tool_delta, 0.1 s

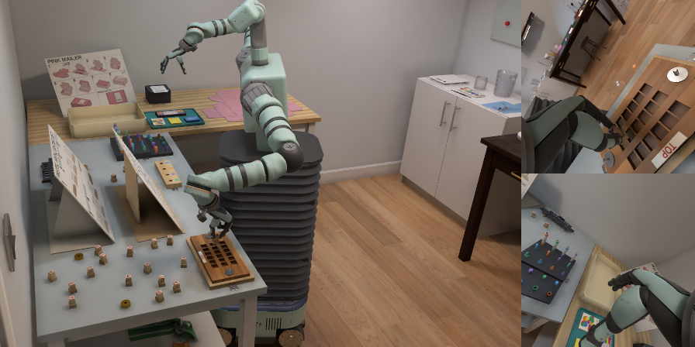R -357 666 2349, 0 100 0, -100 0 -4, 81, tips 13 -10 103, 18 89 104, 3 90 105. L -85 897 1378, -23 97 10, -91 -17 -37, 3, tips 13 -27 105, 13 -49 106, 5 -37 56. Base. Camera 970, 2 44 90, 100 -5 0

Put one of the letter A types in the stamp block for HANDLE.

R500500500500500500500t500500500 L502498513500501502497t501492498i501508498m500500500 B500500500
